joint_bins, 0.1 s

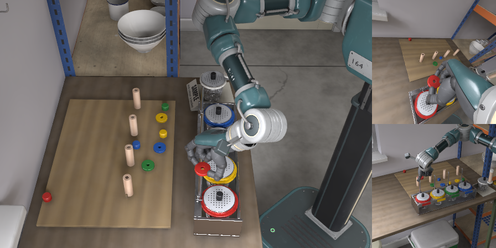R joints 100 21 -108 94 72 -103 161, 579 -79 196, 25 4 -97, 10 -99 -2, 19, tips 17 23 107, 17 70 108, 6 43 67, -10 41 60, -21 41 54. Torso joints 774. Base. Camera 1025 391 1047, -44 -52 -73, -77 64 1

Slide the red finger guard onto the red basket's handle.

127 128 128 128 127 129 128 43 128 128 128 128 128 128 128 128 128 128 128 128 128 128 128 128 128 128 128
